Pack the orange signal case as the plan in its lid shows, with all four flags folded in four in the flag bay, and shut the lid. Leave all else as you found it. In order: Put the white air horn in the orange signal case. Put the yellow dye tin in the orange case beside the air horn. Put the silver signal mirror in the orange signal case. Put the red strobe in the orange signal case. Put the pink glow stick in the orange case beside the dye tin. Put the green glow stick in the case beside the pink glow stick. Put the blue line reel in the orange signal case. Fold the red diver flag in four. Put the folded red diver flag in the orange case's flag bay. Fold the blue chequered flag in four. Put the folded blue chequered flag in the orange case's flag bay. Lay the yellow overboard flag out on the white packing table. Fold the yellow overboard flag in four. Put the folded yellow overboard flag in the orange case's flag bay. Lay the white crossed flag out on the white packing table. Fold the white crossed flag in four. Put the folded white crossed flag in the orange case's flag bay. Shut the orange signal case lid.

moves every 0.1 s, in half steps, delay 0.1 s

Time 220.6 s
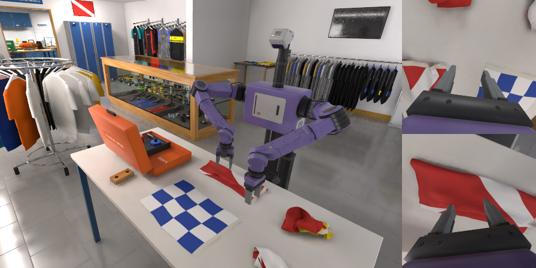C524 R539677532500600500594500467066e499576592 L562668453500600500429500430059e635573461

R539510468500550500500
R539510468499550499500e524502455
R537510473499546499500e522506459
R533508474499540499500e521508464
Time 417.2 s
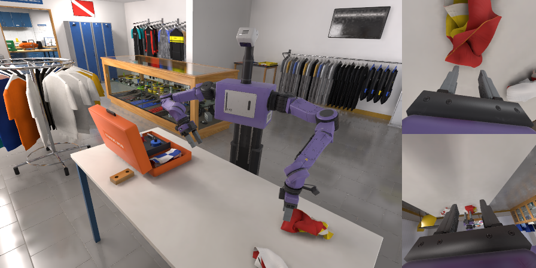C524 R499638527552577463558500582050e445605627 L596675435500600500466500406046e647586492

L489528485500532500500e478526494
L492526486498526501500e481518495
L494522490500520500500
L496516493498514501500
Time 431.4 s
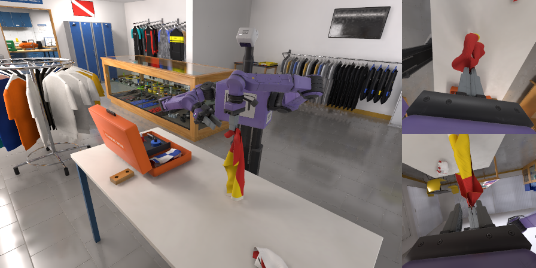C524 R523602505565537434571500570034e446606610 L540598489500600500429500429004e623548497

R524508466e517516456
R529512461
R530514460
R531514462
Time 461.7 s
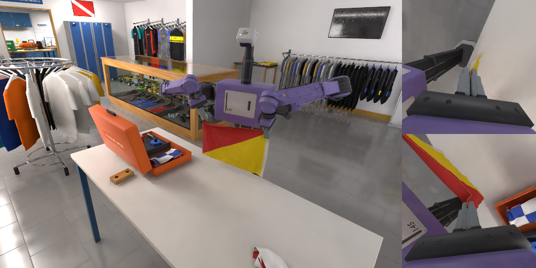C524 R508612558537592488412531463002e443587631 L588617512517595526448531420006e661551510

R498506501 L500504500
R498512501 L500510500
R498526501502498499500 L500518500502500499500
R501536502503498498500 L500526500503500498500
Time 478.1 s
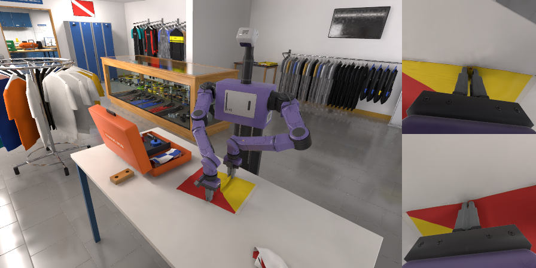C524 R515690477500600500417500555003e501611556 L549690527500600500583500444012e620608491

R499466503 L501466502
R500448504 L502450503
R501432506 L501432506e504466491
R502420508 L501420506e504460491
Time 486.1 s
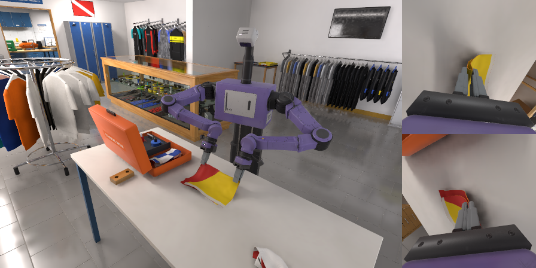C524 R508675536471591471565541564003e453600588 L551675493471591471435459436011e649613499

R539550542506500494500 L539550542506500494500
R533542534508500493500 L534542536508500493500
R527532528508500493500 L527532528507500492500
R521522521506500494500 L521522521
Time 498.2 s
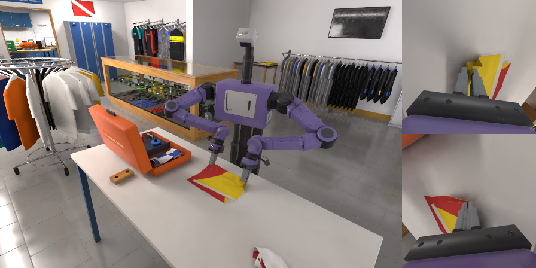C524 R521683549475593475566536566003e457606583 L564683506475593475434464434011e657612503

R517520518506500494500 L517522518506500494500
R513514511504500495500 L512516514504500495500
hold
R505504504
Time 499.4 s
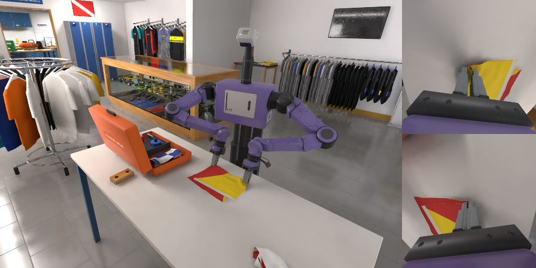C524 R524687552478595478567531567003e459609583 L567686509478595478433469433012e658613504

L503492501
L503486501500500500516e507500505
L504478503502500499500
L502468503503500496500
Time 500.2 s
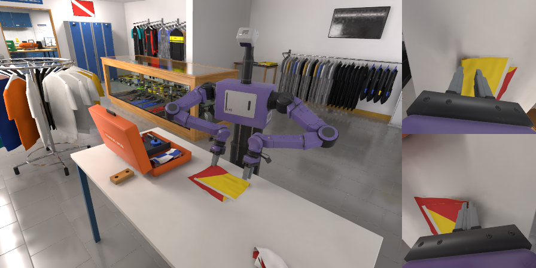C524 R524686552478595478567531567003e459609583 L567679509481596481432473432028e658611503

L450486459519502480500
L441498452518504483496e420514467
L433510446516504487500e416520473
L428518441514504488496e412522478
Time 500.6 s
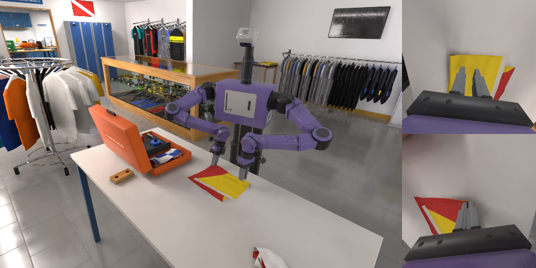C524 R524687552478595478567531567003e459609583 L559677503491599491429487431020e648611498

L426522441510504490500e410520482
L427524440509504491497e409518484
L434528447507504492500e417516491
L445532455508504493500e429516496
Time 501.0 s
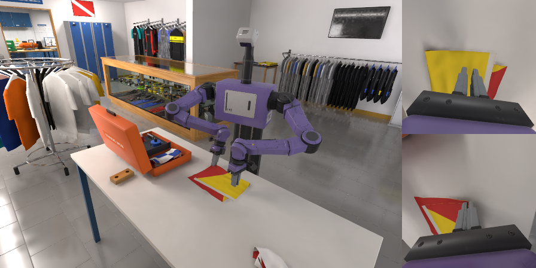C524 R524687552478595478567531567003e459609583 L548681494497600497427496432013e635614495

L459534468e445516501
L474534478503502498500e463516504
L486532487
L494528494
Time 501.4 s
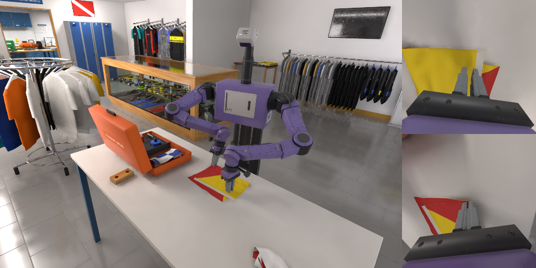C524 R524687552478595478567531567003e459609583 L542686489500600501425500433013e625617495

L499522498
L500516500
L500512500
L500508500
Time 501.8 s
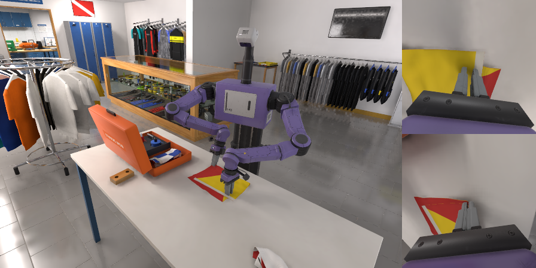C524 R524686552478595478567531567003e459609583 L541689489500600500425500433013e623618496

L500504500500500500497
hold
R500500500 L500504500
hold
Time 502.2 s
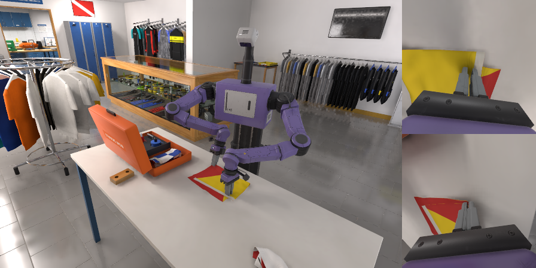C524 R524686552478595478567531567003e459609583 L541690489500600500425500433010e623619496

hold
hold
L500504500500500500500
L500504500500500500503
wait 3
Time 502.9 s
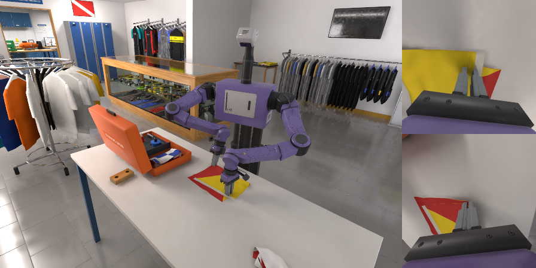C524 R524686552478595478567531567003e459609583 L541690489500600500425500433012e623619496

hold
L497504499500502500500
L492504498500504500500
L486504496500506500500
L482504496500508500500
L479504496500508500500
L476504495500508500500
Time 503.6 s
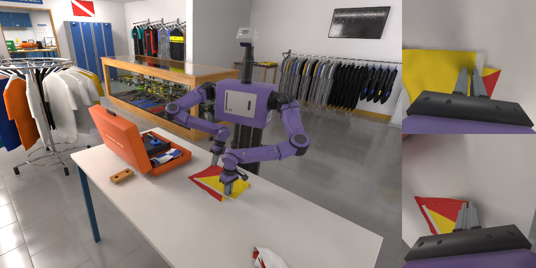C524 R525686552478595478567531567003e459609583 L540690488500600500424500435012e621619496

L476504495500510500500
L476504495
L478504494500508500500
L484504495500506500500
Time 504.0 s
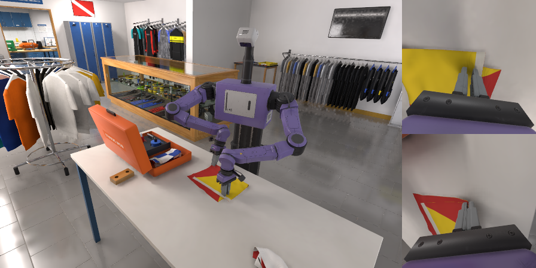C524 R525686552478595478567531567003e459609583 L536690487500600500421500439012e618619496

L488504495
Le493508504
hold
L500504500500502500497
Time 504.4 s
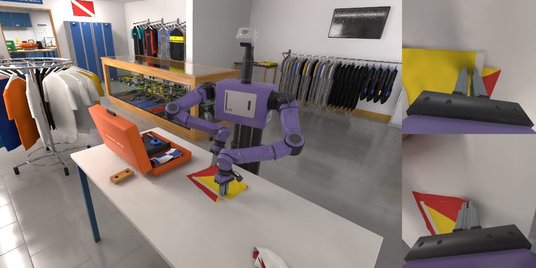C524 R525686552478595478567531567003e459609583 L534690487500600500419500441012e616619496

L500504500500500500494
L500504500500500500505
L500504500502500499508
hold
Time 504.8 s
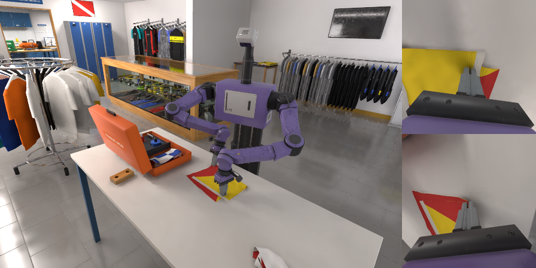C524 R524686552478595478567531567003e459609583 L534690487500600499419500442007e616619496

hold
L502504499500500500500
hold
hold
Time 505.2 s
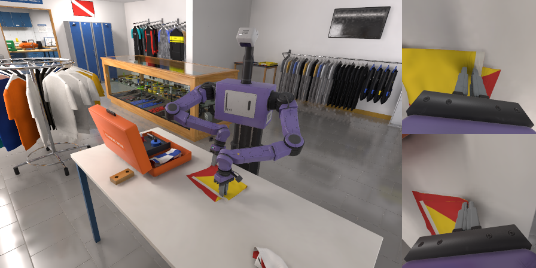C524 R524686552478595478567531567003e459609583 L534690487500600500419500442012e615619496

hold
R500500500500500500510 L502502499
R501500502500500500507 L502500499
L502498499
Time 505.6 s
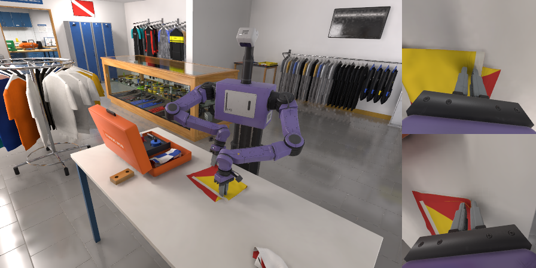C524 R524686552478595478567531567013e459609583 L534690487500600500419500442012e615619496

R504500503500500500508 L500494500
R505498504 L500490500
R508498507502500499516 L500486500500498500500
R508496510 L502484499500494500500
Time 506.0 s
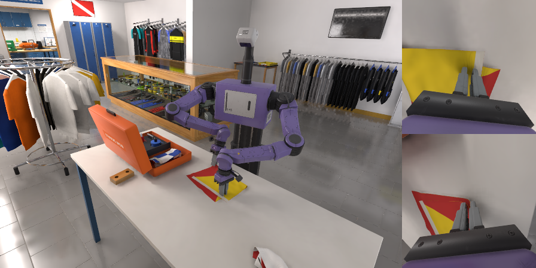C524 R525686552478595478567531567010e459609583 L534689487500600500419500442011e616619496

R509494509503500496517 L503482498500490500504
R510492510504500495500 L504482495500484500500
R514490513506500494500 L504480495500480500504
R515488515508500493500e496500505 L505480493500476500500e508494498
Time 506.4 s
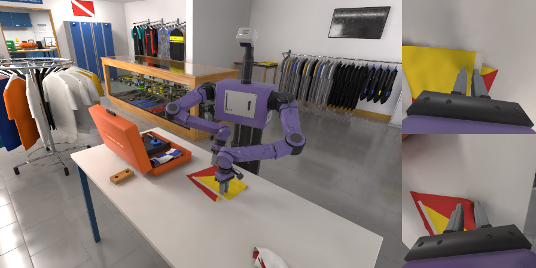C524 R526685554480596480568529567027e459609582 L534686486500600500422500437018e616617495

R516486516509500491500 L507478492500472500504e510494497
R513482516510500490500 L509480491500468500500e510494497
R513476516510500490500 L509480488500464500506e510490494
R511466512512500489500 L510482485500458500500e510488494
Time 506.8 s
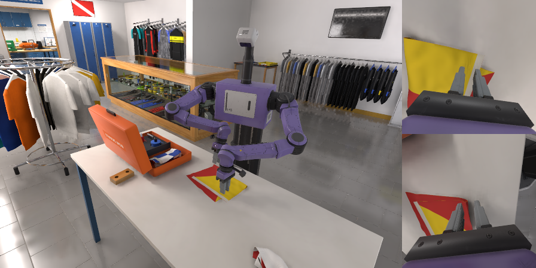C524 R529683556484597484569522569027e458609583 L535683485500600500433500426028e617616494

R510460510513500486500 L514484483500454500506e513488495
R506456503516496487500 L515486482500450500500e513490495
R503456496514492488504 L514486481500450500504e513488495
R494462485512486489500 L514490481500452500500e511492496
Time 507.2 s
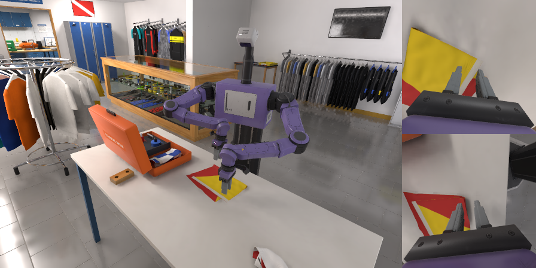C524 R530677557491599491570513570027e456606585 L537681483500600500453500412038e619615494

R485472474510478492505 L512492484500458500503
R479480462506472494500 L511496487500462500500
R473488456505466497505 L508496489500466500503
R470490450503464498500 L509498491500468500500
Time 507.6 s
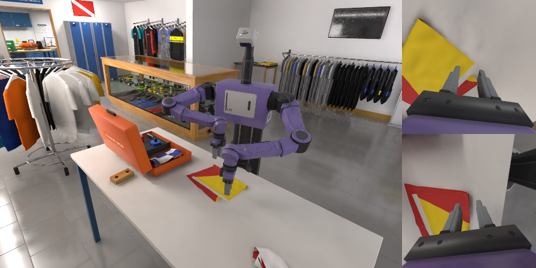C524 R528673554496600495562506578040e454602587 L539679480500600500474500403044e621613493

R469492449503462498504e494496510 L507498492500470500503
R468492447503462498500e496500509 L507500492500470500500
R468494447503462498504 L506498490500470500503
R468494447503460498500 L506498490500470500500e505502502
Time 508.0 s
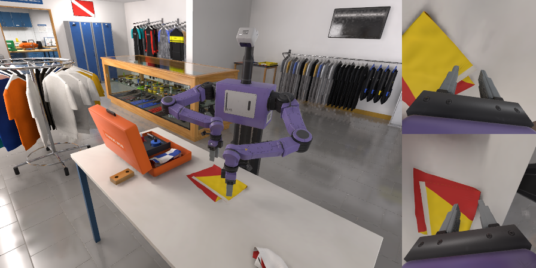C524 R523671546498600497545504589048e453601588 L540679479500600500490500400050e622612492

R468494447502460499505 L508498489500470500503
R468492447502460499500 L509498491500470500500
R468492447502462499503 L509500491500470500500
R470494446502462499500e505502493 L507498492500470500500
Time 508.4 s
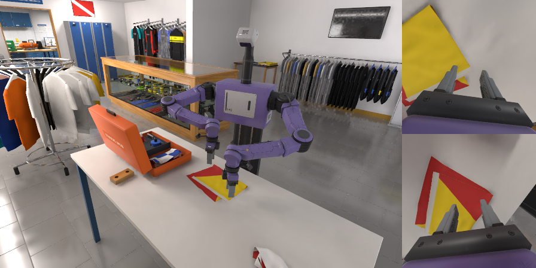C524 R518671538499600498525502597055e452601589 L541679477500600500506500400053e622612493

R471498448503462498500e507508492 L505500493500470500503
R474504446502462499500 L505500493500472500500
R476508445502462499500 L505500493500474500500
R478512444500464500500 L504500495500476500500
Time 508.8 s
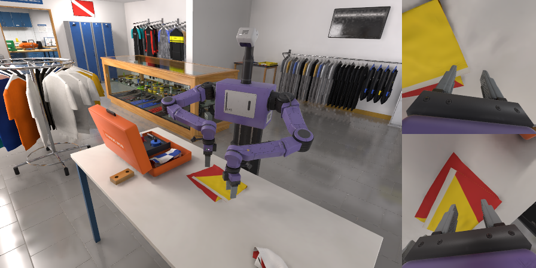C524 R514670529500600500505500600055e453601587 L542679476500600500522500402056e623611492

R481514442500464500500 L504500495500476500500
R482516443500464500500e521518477 L503500496500478500500
R484518443498464501500 L503502496500478500500
R482518443498464501500 L503502496500478500500e501504502
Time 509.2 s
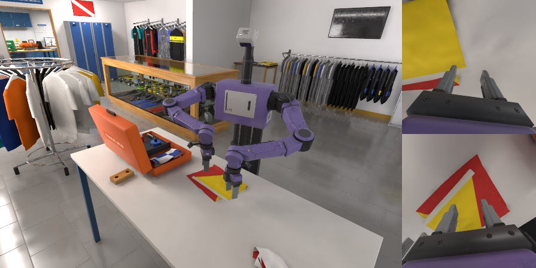C524 R510672521500600501485499599055e456602584 L542679475500600500534500406056e623611492

R483518441498464501500 L503502496500478500500
R481518442498464501500 L503500496500478500500
R483518441500464500500 L503500496500478500500
R483518441500464500500e529518475 L503500496500478500500
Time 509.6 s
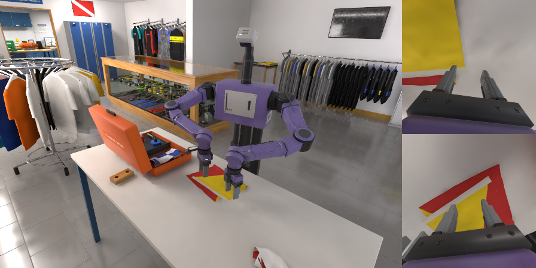C524 R507675512500600501466499594055e459605580 L543679474500600500545500411056e623611492

R483518441500464500500 L503502496501478502500
R484516447497468499500 L503502496501480502500
R485514453497470499500 L501502497500482500500
R488510463497478499500 L501500497500486500500
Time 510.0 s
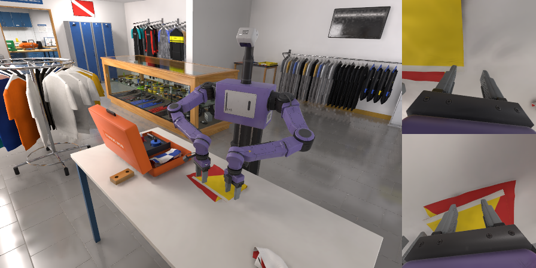C524 R505678503500600501449499586055e464608575 L543679474500600500555500417056e624610492

R493508474498484501500 L500500500500490500500
R496506484
R498502492
R499500498500498500500
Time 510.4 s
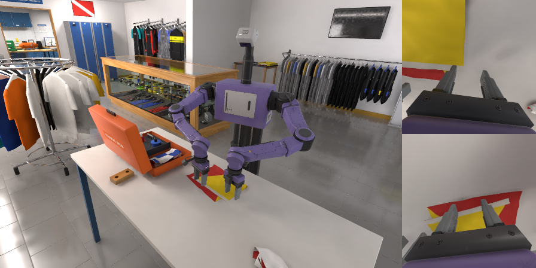C524 R504679499500600500442500581055e467608573 L543680473500600500560500420056e624610492

hold
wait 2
R500504500 L501504497500498500500
R500510500 L503510496
R500522500 L505520493500494500500e498514505
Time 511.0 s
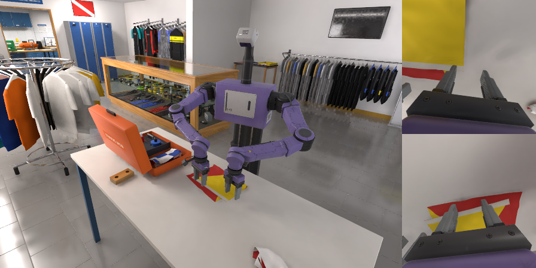C524 R503679499500600500442500581055e467608573 L543680473500600500560500420056e624610492

R500530500e508520502 L507530492500492500500
R501538502 L506536490500492500500
R501540502 L506540490500492500500
R501538502 L505536493500492500500
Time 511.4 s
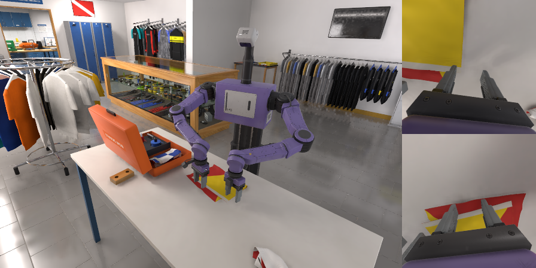C524 R503683499500600500442500581055e468611573 L544683472500600500562500422056e624612493

R501534502 L504532495
R500526500 L503524496
R500518500 L502518499
R500512500 L502514499
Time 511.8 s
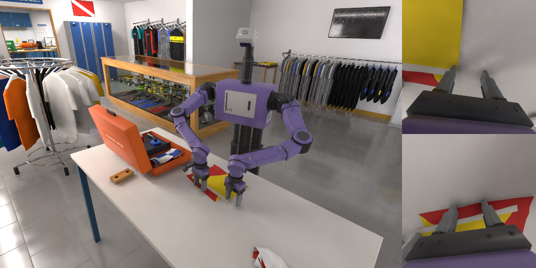C524 R504689499500600500442500581055e469613573 L545689471500600500565500424056e623614493

R500508500
R500506500
L500504500
hold
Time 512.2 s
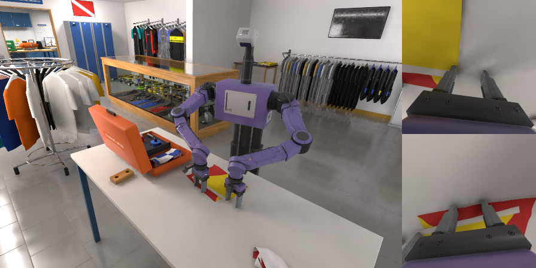C524 R504690499500600500442500581055e470613573 L545690471500600500565500424056e623615494

hold
L497504499
L496504497
L492504498499502498500
L486504496499504498500
L482504496499506498500
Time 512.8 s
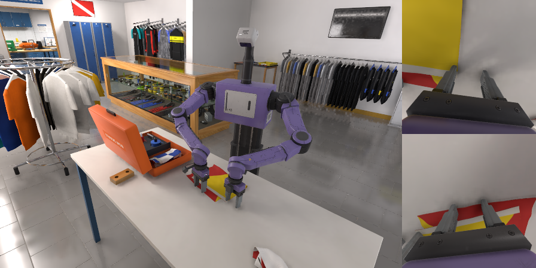C524 R504690499500600500442500581055e470613572 L544690471500600500565500424056e622615494

L478504494500508500500
L477504492500508500500
L476504493500508500500
L476504493499508498500
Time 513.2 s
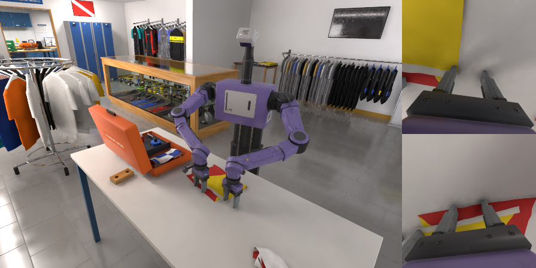C524 R504690499500600500442500581055e470613572 L541690470500600501562501421056e619615494

L476502493499508498500
L478502494497508499500e478508505
L481504495498506501500
L484504495
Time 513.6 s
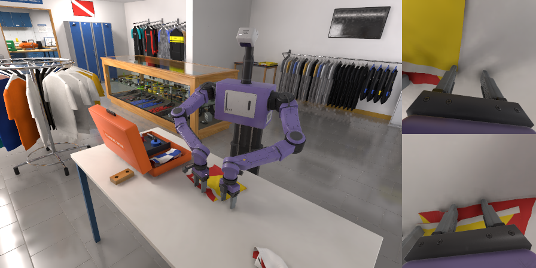C524 R504690499500600500442500581055e470613573 L538690470500600500559500419056e615615494

L489504497500504500500
hold
hold
L496504497
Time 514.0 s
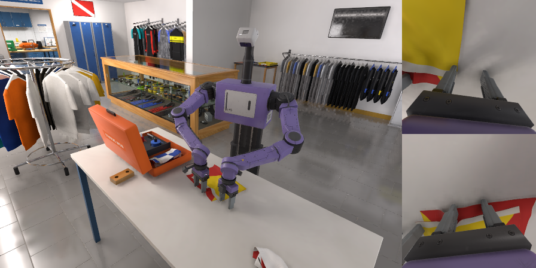C524 R504690499500600500442500581055e470613573 L536690469500600500557500418056e614616495

hold
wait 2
L501504497
L503504496
L505504493
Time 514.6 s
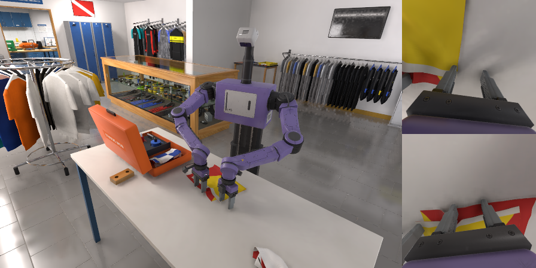C524 R504690499500600500442500581055e470613573 L536690469500600501557501418056e613616495

L507502492
L509502488
L513502486
L514498488
